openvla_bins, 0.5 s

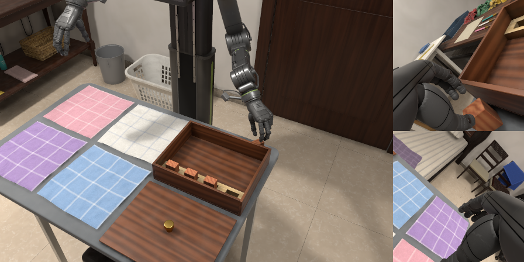R -375 -267 1083, 0 75 66, -49 58 -65, 81, tips 13 -10 103, 18 89 104, 3 90 105, -11 90 102, -24 88 86. L 206 15 1149, 12 88 46, -44 -37 82, 30, tips 12 -18 105, 20 -61 106, 5 -61 105, -8 -33 55, -18 -33 50. Base. Camera 848, 0 -75 -66

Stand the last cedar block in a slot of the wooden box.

128 128 128 128 128 128 255 128 128 128 128 128 128 128 128 128 128 128 128 128 128 128 128 136 135 128 128 128 96 128 128 128 128 128 128 128 128 128 128 128 128 128 128 128 128 128 128
